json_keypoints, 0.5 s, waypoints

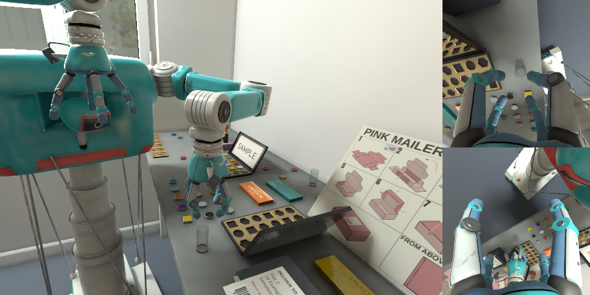R 289 26 306, 0 0 -100, 0 100 0, 126, tips 0 -73 123, 72 0 123, 0 72 123, -72 0 123. L 459 196 113, -1 1 -100, 35 -94 -1, 51, tips 0 32 123, 32 0 123, 0 -32 123, -32 0 123. Base. Camera 827 -34 402, -77 55 -33, 57 82 4
{"right": {"points": [289.5, 25.6, 426.1, 289.3, -47.5, 306.1, 289.2, 98.6, 306.0], "thumb": [0.0, -72.6, 123.2], "index": [72.4, 0.0, 123.3], "middle": [0.0, 72.4, 123.3], "ring": [-72.4, 0.0, 123.3]}, "left": {"points": [460.2, 194.2, 233.3, 471.5, 162.3, 112.8, 446.8, 228.9, 113.8], "thumb": [0.0, 32.2, 123.1], "index": [32.5, 0.0, 123.0], "middle": [0.0, -32.2, 123.1], "ring": [-32.4, 0.0, 123.0]}, "base": [0.0, 0.0, 0.000]}

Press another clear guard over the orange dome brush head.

{"right": {"points": [289.1, 25.7, 426.1, 289.0, -47.3, 306.1, 289.0, 98.8, 306.1]}, "left": {"points": [463.4, 188.8, 219.7, 474.7, 156.5, 99.3, 450.8, 223.5, 100.1], "thumb": [0.0, 32.0, 122.3], "index": [33.0, 0.0, 122.7], "middle": [0.0, -32.7, 122.9], "ring": [-32.6, 0.0, 122.4]}}
